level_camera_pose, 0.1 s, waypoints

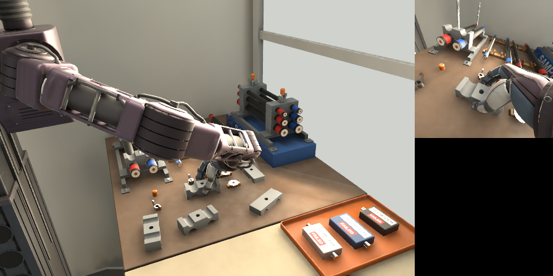R -48 504 724, -44 89 -12, -26 0 97, 34, tips 12 11 105, 20 58 106, 5 58 106, -8 34 56, -18 33 50. Base. Camera 529, -3 44 90, 100 7 0
R488626431456589488474500597034t500500500i500500500m500500500r500500500l500500500 B500500500

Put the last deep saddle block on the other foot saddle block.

R488626431456589488474500597017t501519496i499490497m500493497r500500498l501499499
